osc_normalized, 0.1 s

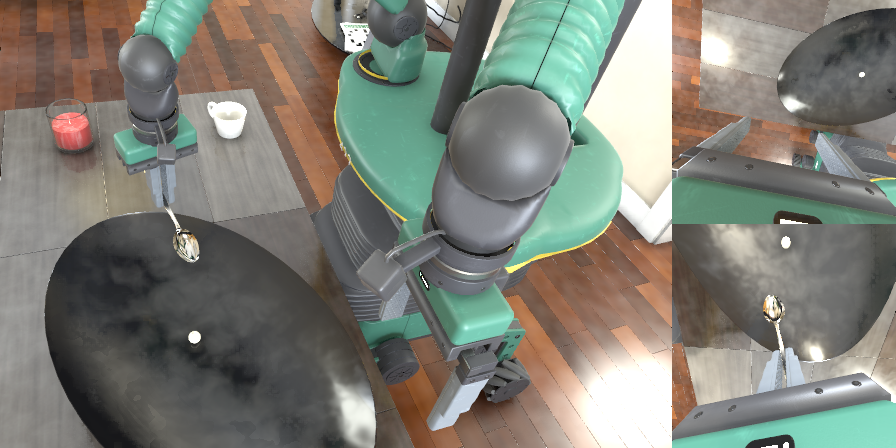R 509 -43 152, 2 -10 -99, 95 32 -1, 9. L 304 441 342, 0 0 -100, 0 -100 0, 110. Camera 516 661 797, -30 -64 -71, -94 31 12

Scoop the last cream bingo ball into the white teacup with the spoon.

[0.048, 0.104, -0.053, 0.010, 0.008, 0.041, 0.99, 0.000, 0.000, 0.000, 0.000, 0.000, 0.000, -1.00]
